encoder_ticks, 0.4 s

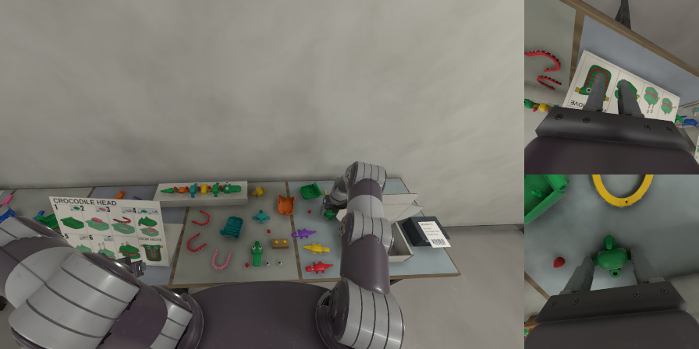R joints 20 86 -12 77 0 27 166, 514 -353 20, 1 -1 -100, -10 -100 1, 67. L joints 64 11 72 92 -55 -22 7, 261 438 116, 41 12 -91, -27 96 1, 27. Torso joints 805. Base. Head -2 49. Camera 20 -2 898, 65 -3 -76, -4 -100 0
2274,3032,1916,2923,2045,2360,3937,67,2775,2179,2872,3093,1420,1793,2131,27,805,0,0,2048,2023,2608

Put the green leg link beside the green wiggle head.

2274,3036,1916,2918,2047,2362,3935,27,2774,2178,2872,3093,1421,1793,2132,27,805,0,0,2048,2023,2608
